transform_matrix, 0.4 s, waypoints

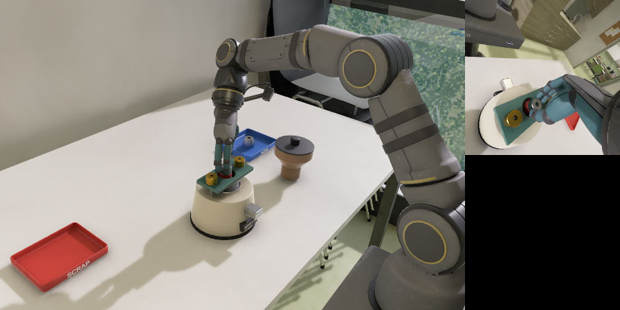R 472 -7 880, 0 -1 -100, -43 90 -1, 24, tips 14 21 104, 20 57 105, 6 58 105. Base. Camera 27 594 1334, 50 -71 -50, -79 -61 6
matrix: -0.904 -0.428 -0.002 0.472 -0.428 0.904 -0.010 -0.007 0.006 -0.008 -1.000 0.880; gripper: 0.024; thumb: 0.014 0.021 0.104; index: 0.020 0.057 0.105; middle: 0.006 0.058 0.105
base: 0.000 0.000 0.000

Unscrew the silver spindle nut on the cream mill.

matrix: -0.864 0.503 -0.007 0.472 0.503 0.864 -0.005 -0.008 0.003 -0.008 -1.000 0.881; gripper: 0.031; thumb: 0.012 0.017 0.104; index: 0.020 0.060 0.106; middle: 0.006 0.060 0.106
